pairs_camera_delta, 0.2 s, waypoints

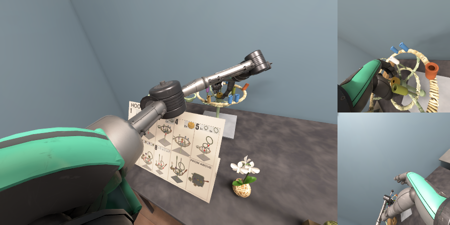R 424 -65 -47, -58 -43 69, 81 -40 43, 96, tips 15 -12 123, 21 106 124, 4 106 125, -13 107 122, -28 104 102. L 262 -96 616, -6 73 68, 35 65 -67, 36, tips 15 -21 124, 24 -73 125, 7 -72 125, -10 -40 66, -22 -39 59. Base. Head 48 28. Camera 520, -15 -80 -57

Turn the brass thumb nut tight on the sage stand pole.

R: position x=-1 y=+0 z=+0 | L: position x=+0 y=+1 z=+0 grip=-1 thumb thumb_x=+0 thumb_y=+0 thumb_z=+0 index index_x=-1 index_y=+0 index_z=+0 middle middle_x=+0 middle_y=+0 middle_z=+0 ring ring_x=+0 ring_y=+0 ring_z=+0 little little_x=+0 little_y=+0 little_z=+0 | base forward=+0 left=+0 turn_left=+0.0 | head pan=-0.1 tilt=+0.0
